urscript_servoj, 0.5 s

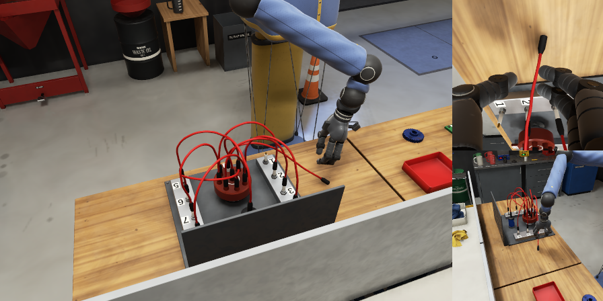R joints 99 27 -121 86 -77 6 160, 828 -256 132, -6 -22 -97, 98 -22 -1, 30, tips 0 -27 177, 15 25 178, -15 26 178. Torso joints 835. Base. Camera 1609 -844 1003, -71 20 -67, 30 95 -4
servoj([1.7262, 0.4735, -2.1047, 1.5050, -1.3424, 0.0971, 2.7964])
rq_move(204)
set_thumb([0.000, -0.027, 0.177])
set_index([0.015, 0.025, 0.178])
set_middle([-0.015, 0.026, 0.178])
set_torso([0.835])
set_base([0.000, 0.000, 0.0000])

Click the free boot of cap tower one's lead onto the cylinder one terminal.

servoj([1.6779, 0.2864, -2.2195, 1.2894, -1.3244, 0.1561, 2.7989])
set_thumb([0.000, -0.028, 0.177])
set_middle([-0.015, 0.025, 0.177])
set_torso([0.837])
